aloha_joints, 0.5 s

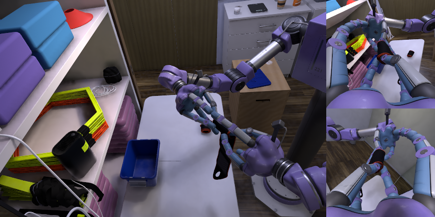R joints 59 9 64 131 -125 96, 722 -83 544, 0 98 -22, 94 -7 -34, 0, tips 0 -10 182, 116 0 177, 2 9 183, -129 0 171. L joints 58 0 66 120 -120 94, 722 -4 544, 0 -98 -22, -94 -8 33, 1, tips 0 10 181, 116 0 177, 4 -11 181, -116 0 177. Camera 1078 303 1140, -30 -66 -69, -83 54 -15
[1.012, -0.004, 1.155, 2.090, -2.086, 1.641, 0.01, 0.000, 0.010, 0.181, 0.116, 0.000, 0.177, 0.004, -0.011, 0.181, -0.116, 0.000, 0.177, 1.021, 0.149, 1.122, 2.287, -2.183, 1.676, 0.00, 0.000, -0.010, 0.182, 0.116, 0.000, 0.177, 0.002, 0.009, 0.183, -0.129, 0.000, 0.171]

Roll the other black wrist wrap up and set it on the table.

[0.927, 0.006, 1.223, 2.126, -2.019, 2.579, 0.00, 0.000, -0.001, 0.175, 0.116, 0.000, 0.177, 0.000, 0.004, 0.172, -0.116, 0.000, 0.177, 0.935, 0.165, 1.195, 2.323, -2.108, 2.606, 0.00, 0.000, 0.004, 0.174, 0.116, 0.000, 0.177, 0.000, -0.010, 0.174, -0.130, 0.000, 0.170]
